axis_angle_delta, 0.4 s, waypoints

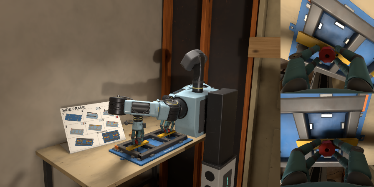R 358 -125 929, -1 1 -100, -2 -100 -1, 29, tips 19 -22 129, 19 23 130, -19 22 131, -19 -24 130. L 358 179 929, -1 0 -100, 46 -89 0, 36, tips 19 26 131, 19 -26 131, -19 -26 131, -19 26 131. Base. Camera -682 1265 1531, 67 -71 -19, -73 -69 1

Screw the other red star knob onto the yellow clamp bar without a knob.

right position: 0.0 0.0 0.0; rotation: 0.01 -0.01 1.00 54.4; thumb: 0.0 0.0 0.0; index: 0.0 0.0 0.0; middle: 0.0 0.0 0.0; ring: 0.0 0.0 0.0
left position: -0.1 0.0 0.0; rotation: 0.01 0.00 1.00 54.3; gripper: 3.6; thumb: 0.0 0.0 0.0; index: 0.0 0.0 0.0; middle: 0.0 0.0 0.0; ring: 0.0 0.0 0.0
base: 0.0 0.0 0.0
